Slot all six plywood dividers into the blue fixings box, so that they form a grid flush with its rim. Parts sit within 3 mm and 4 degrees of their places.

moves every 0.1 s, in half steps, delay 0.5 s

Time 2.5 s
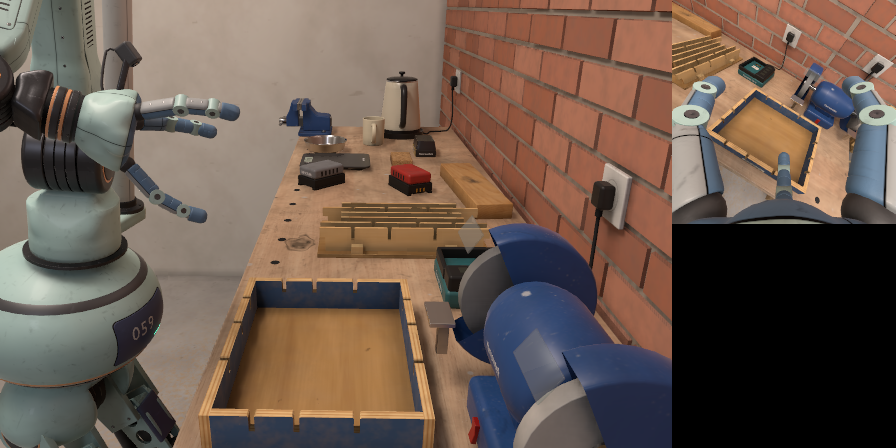C520 R461540425590533527524515404133t500425647i564537647m436537647e404462472

R549512556510488533500t500507500i490494500m510494500
R551512560510488533500t500508500i490494500m510494500
R554512561506490534500t500508500i490494500m510494500
R554512561504490532500t500509500i490494500m510494500
R552514562502492533500t500509500i490494500m510494500
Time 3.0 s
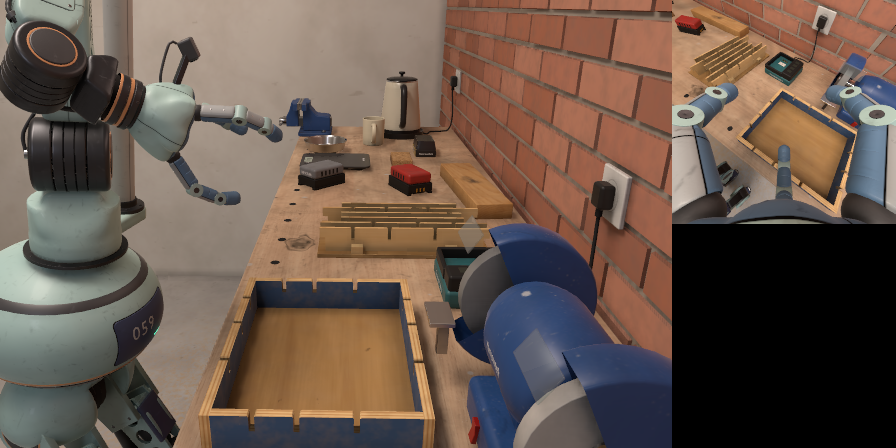C520 R471543437576548543528535411103t500437646i550529647m450529647e404462477

R552514562500494533500t500511500i490494500m510494500
R552514564497494532500t500512500i490494500m510494500
R550514564493494531500t500512500i490494500m510494500
R551514566491494529500t500512500i490494500m510494500
R551512566490496527500t500512500i489494500m511494500
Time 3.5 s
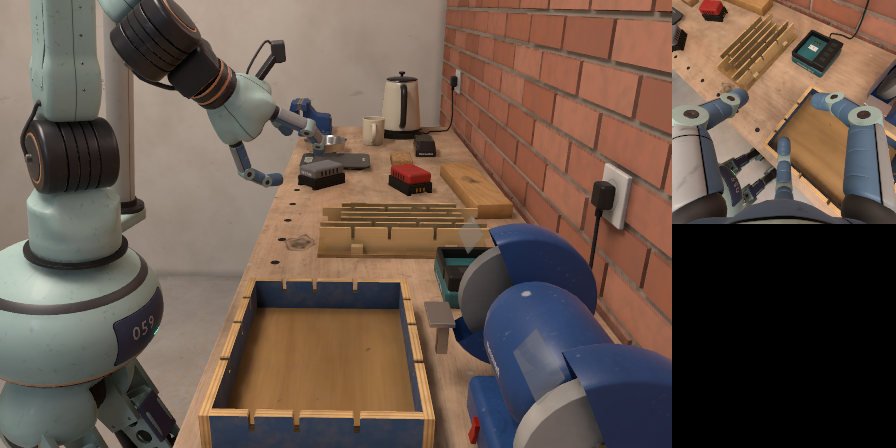C520 R485547454552567553523549416073t500449646i535521647m465521647e403462478

R550514564490498525500t500512500i494496500m506496500
R549514566487498524500t500512500i495497500m505497500
R547514569485498522500t500512500i497498500m503498500
R547514569484500520500t500506497i489494495m511494495
R547516569483500516500t500504500i498499500m502499500
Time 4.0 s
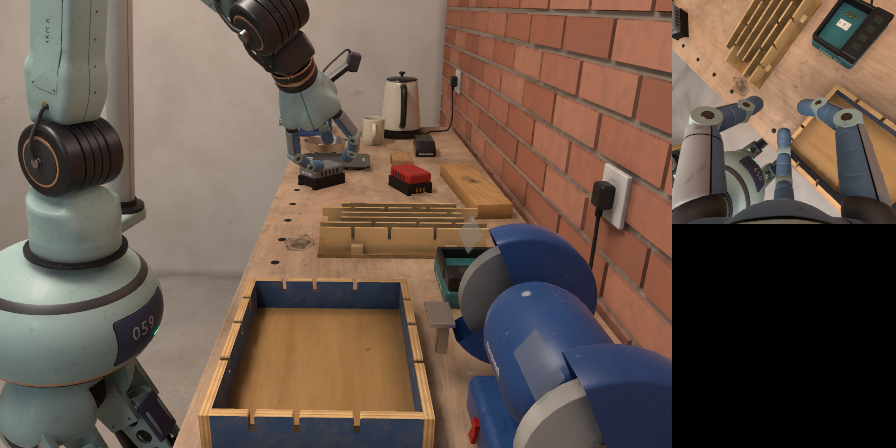C520 R499552472527582551513549414039t500467647i521512647m479512647e410463474

R545518569483500514500t500507497i490494495m510494495
R544522570482500512500t500515493i483490489m517490489
R543526568482502511500t500501500i499500500m501500500
R543530566481502509500t500495503i507505504m493505504
R538534565483502506500i508506504m492506504
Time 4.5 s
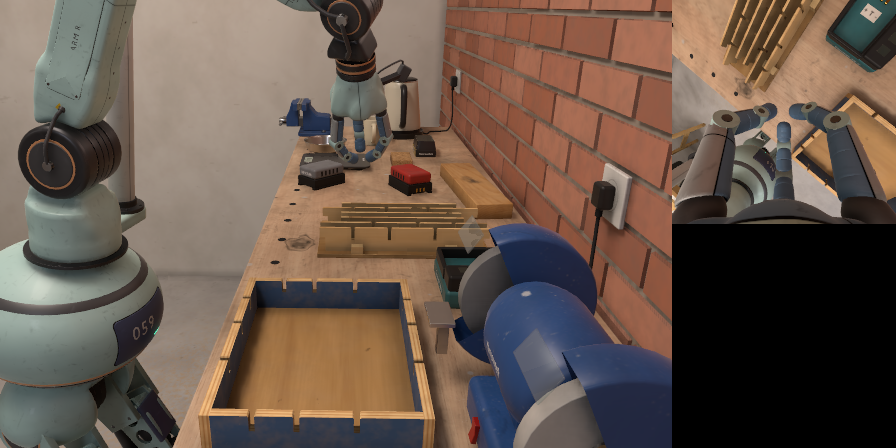C520 R511556490506592538505538408013t500483645i511506645m489506645e425467475

R536540563482502502500t500497502
R533546560484502500500
R528556555485502497500
R524562548485502496500
R517562535486502495500
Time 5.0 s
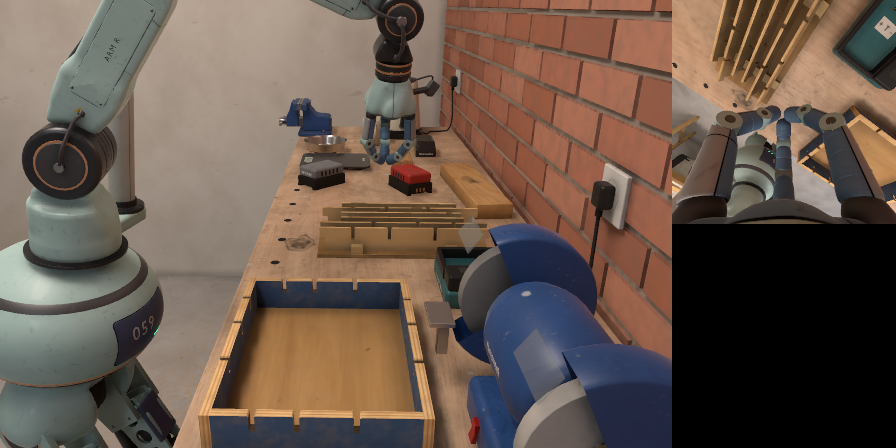C520 R523563508496598521501521402008t500486645i510505645m490505645e442475482

R508564525488502493500
R503554512492502494500
R499544506
R500532502500500498500
R500522500
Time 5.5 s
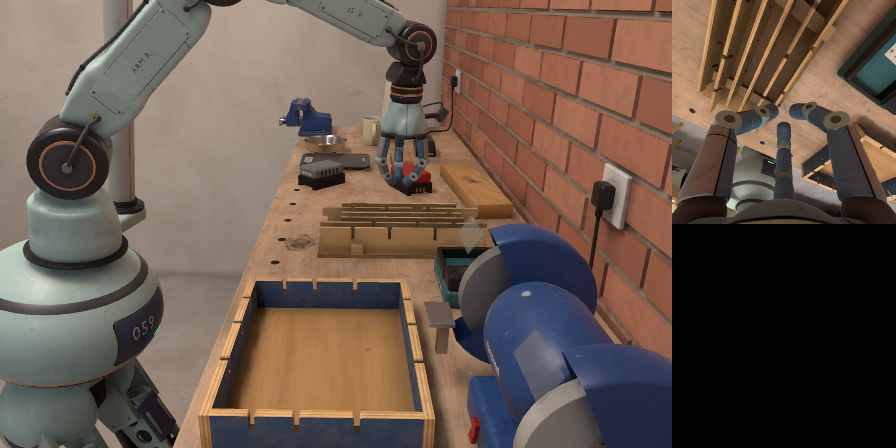C520 R531578523496600505499505400016t500484646i514508646m486508646e454486494

R500510498
hold
R500500500
hold
hold
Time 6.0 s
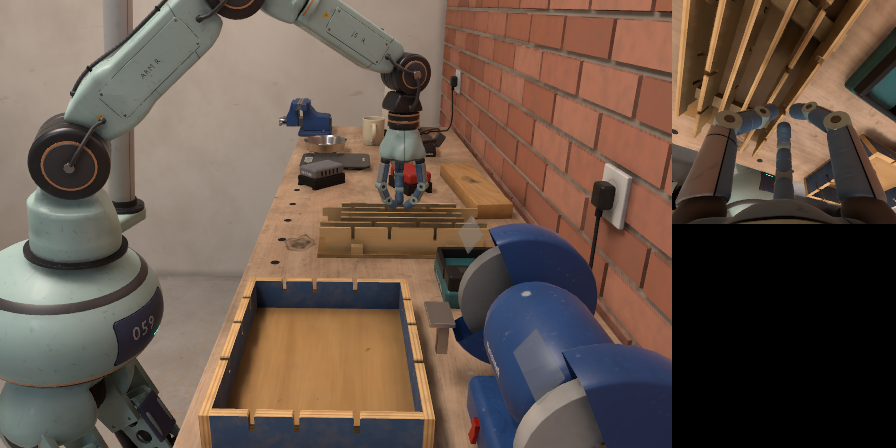C520 R532591525500600500498500400016t500484646i514508646m486508646e458490498

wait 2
R508516508500502500500
R514532517
R512534514
R505528505
R500526500
R498526500
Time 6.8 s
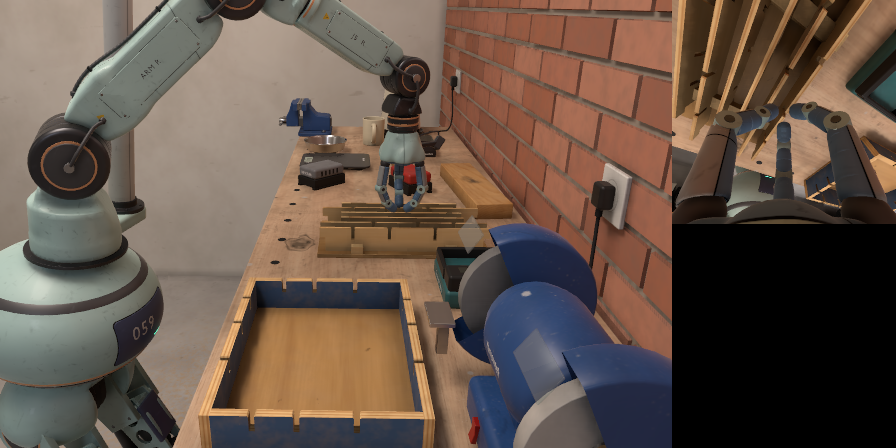C520 R532592525500600500498500400016t500484646i514508646m486508646e458491498

R500522500
R500516500t500505500i496498500m504498500
R500510500
R500506500t500505500i496498500m504498500
Rt500499500i496497500m504497500
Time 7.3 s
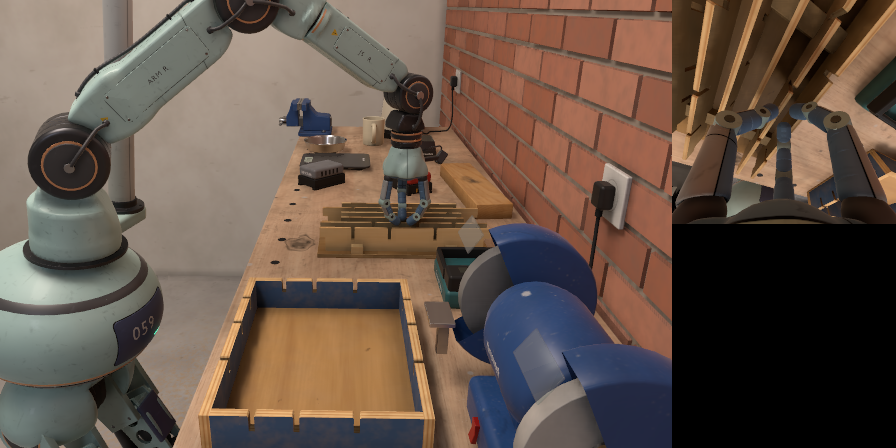C520 R534600527500600500497500400016t500484646i514508646m486508646e462496500

Ri496497500m500499500
Ri495497500m499500500
Ri495497499
Rt500507497i493495495m508495496
Rt500519490i480487484m523487485
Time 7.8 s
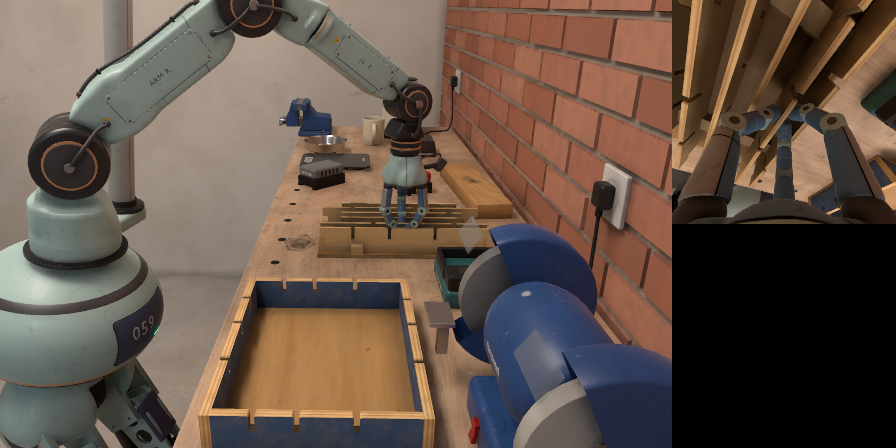C520 R534604528500600500497500400009t500487647i511507647m489507647e463497501

R500498500t500529481i470481470m533481471
R500490500t500530479i468480467m533481468
R500480500
R500466500t500529480
R500454500
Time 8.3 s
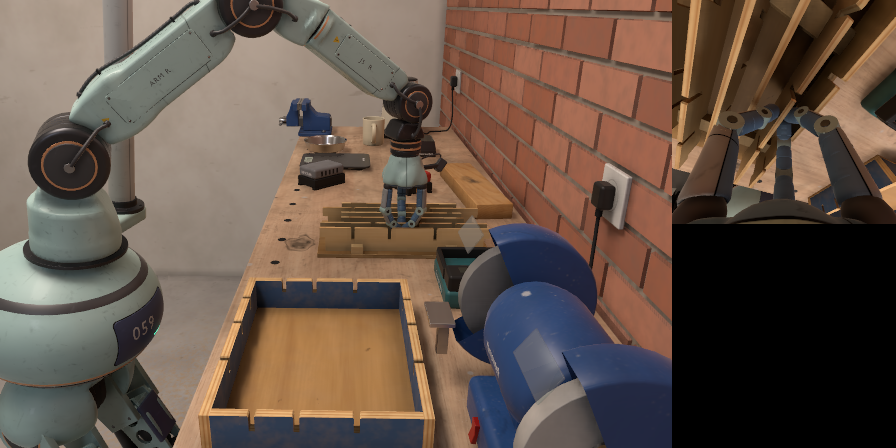C520 R534604528500600500497500400004t500486647i505504646m492505646e463497501

R500448500
R500448500
R500460500
R500476500
R500488500
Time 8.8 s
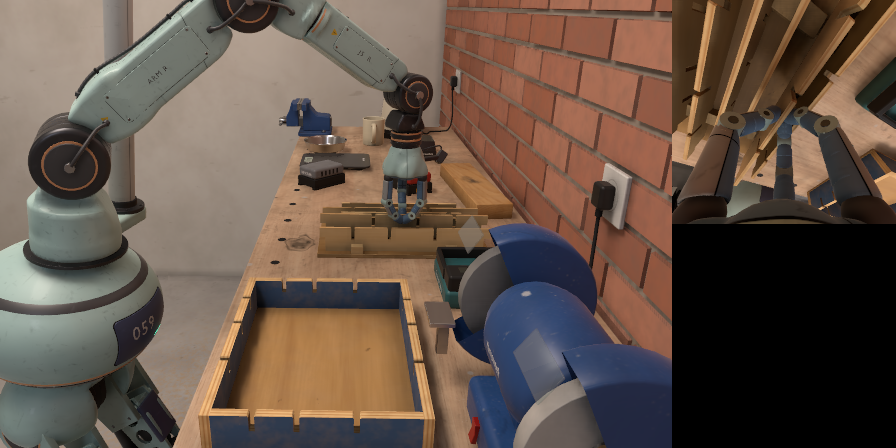C520 R534598528500600500497500400000t500488646i504504645m494504645e462495500

hold
hold
hold
hold
R497488488498496500500
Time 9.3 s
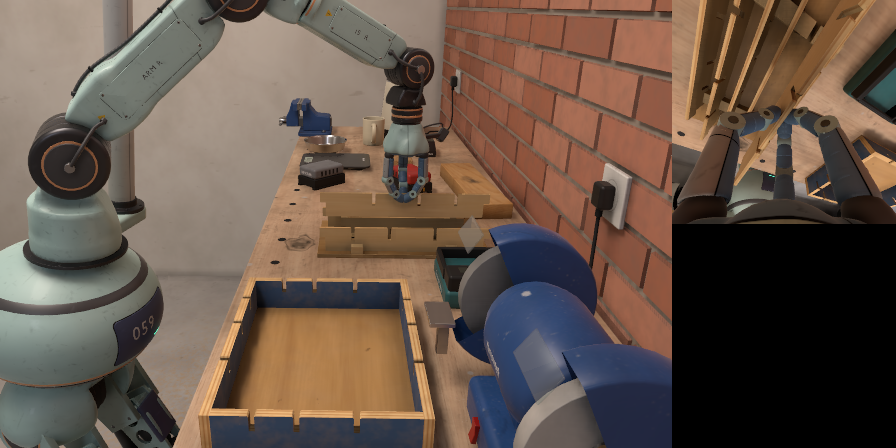C520 R534588528500600500497500400000t500488646i504504645m494504645e459491499

R494476475498488500500
R488474458500480500500
R485478440500472500500
R482484424500466500500
R479488414500464500500
R477490405500464500500
R474492401498464500500
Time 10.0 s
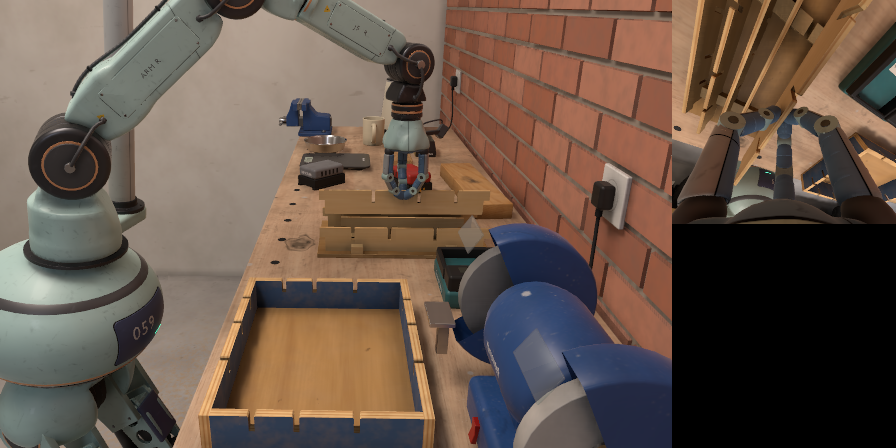C520 R533585525500600499501499400000t500488646i504504645m494504645e457490498

R476496399498464500500
R476498399498464500500
R476500399500464500500
R476500399500464500500
R474498399498464500500
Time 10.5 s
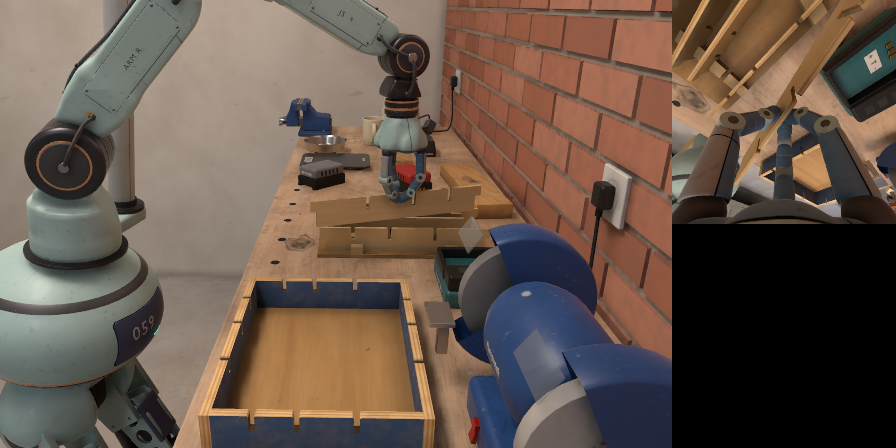C520 R528581504500600500532500405000t500488646i504504645m494504645e450482488

R476498401498464500500
R476500401498462500500
R476502401498462499500
R474504401498464499500
R475506403498464500500
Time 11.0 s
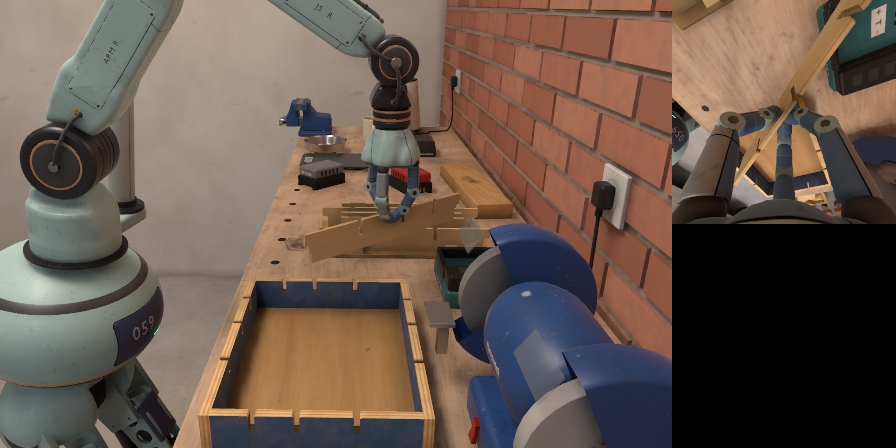C520 R521580476501600501562500422000t500488646i504504645m494504645e444477477

R478510409498464500500
R482512418498464500500
R483514430498464500500
R486518442498464500500
R490522457498464500500
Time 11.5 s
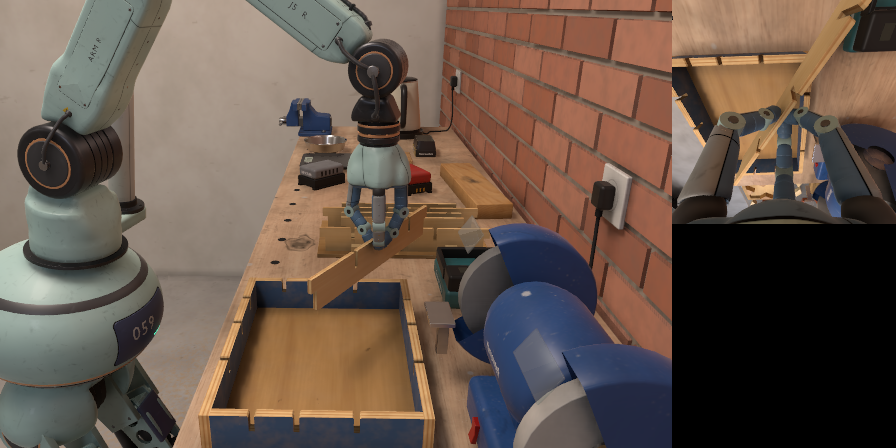C520 R514581448502600501585499448000t500488646i504504645m494504645e440475468

R493522469498468499500
R496520483498476499500
R498518492498486500500
R500510498498494500500
hold
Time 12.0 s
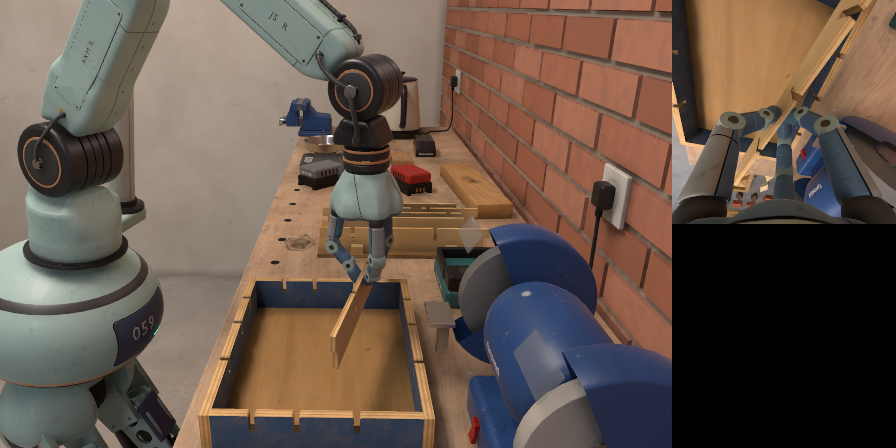C520 R509584427502600501598499480000t500488646i504504645m494504645e441478460

hold
hold
hold
hold
hold
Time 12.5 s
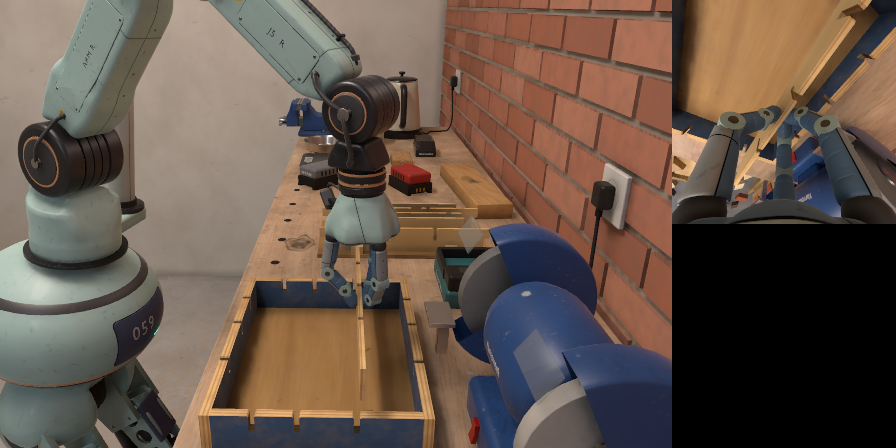C520 R508590422502600500600498499000t500488646i504504645m494504645e443479457

R496502501504500501500
R494504499508502500500
R498506499
R498508500
R498508500502500500500
R500510500
R501508498500500500500
R500506498
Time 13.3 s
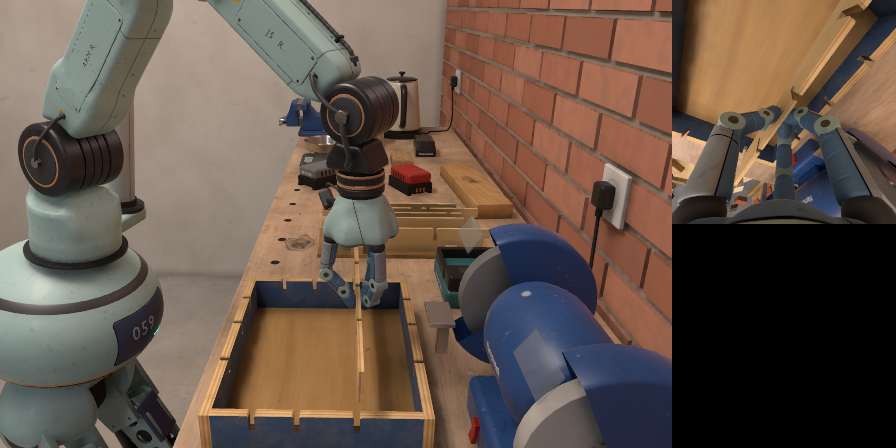C520 R507590423502600503600498498000t500488646i504504645m494504645e443480456

R500506498498500500500
R500506498
R500510500498500500500
R499514502496500501500
R499518502
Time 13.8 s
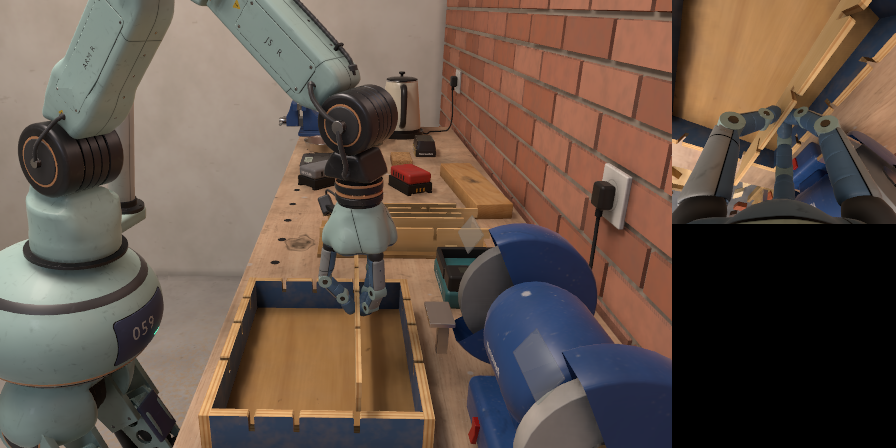C520 R507592422502600504600498498000t500488646i504504645m494504645e444480456

R500522502
R498518500
R498514500
R498510500
R500510500
